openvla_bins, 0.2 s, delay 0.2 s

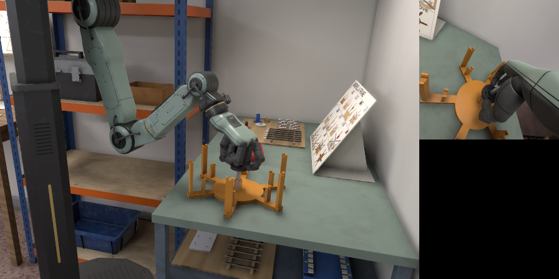R 85 83 990, -1 94 33, 76 22 -61, 27, tips 22 25 129, 22 87 130, 8 54 75, -14 52 67. Base. Camera 470, 3 -95 -32

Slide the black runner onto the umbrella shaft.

128 138 132 128 128 128 27 129 128 129 128 128 128 128 128 128 128 128 128 128 128 128
